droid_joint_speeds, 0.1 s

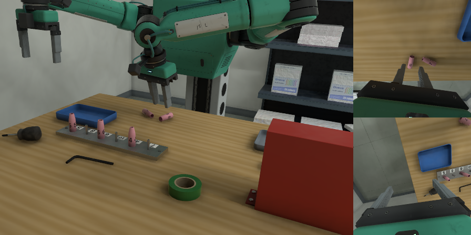R joints 106 30 -94 75 -78 97 -135, 690 -187 976, 0 0 -100, 0 100 0, 110. L joints 107 28 -110 98 116 -87 -129, 535 115 859, -27 6 -96, -21 -98 -1, 36. Torso joints 485. Camera 1299 543 1137, -84 -42 -35, -46 89 5

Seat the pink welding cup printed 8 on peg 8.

[0.00, -0.01, 0.00, -0.01, 0.00, 0.00, 0.00, 0.00, -0.13, 0.05, -0.03, 0.06, -0.15, 0.08, -0.07, 0.67, -0.001]
